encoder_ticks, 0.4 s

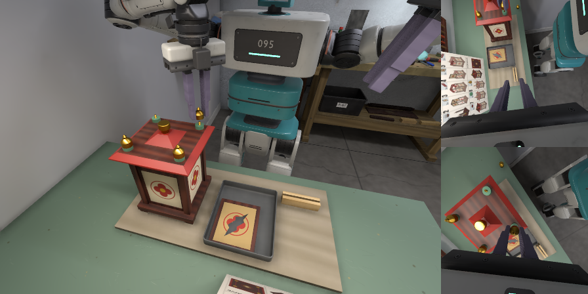R joints 112 29 -89 99 -69 99 -160, 422 -101 292, 0 0 -100, -78 62 0, 25. L joints 139 62 -101 101 -49 102 -36, 374 258 409, 3 -31 -95, -99 -11 0, 28. Torso joints 370. Base. Camera 840 122 552, -73 -28 -62, -37 93 1
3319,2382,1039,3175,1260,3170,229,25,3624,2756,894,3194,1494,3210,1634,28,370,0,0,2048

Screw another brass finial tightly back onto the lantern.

3307,2384,1040,3182,1249,3165,194,19,3624,2756,894,3194,1494,3210,1634,28,370,0,0,2048
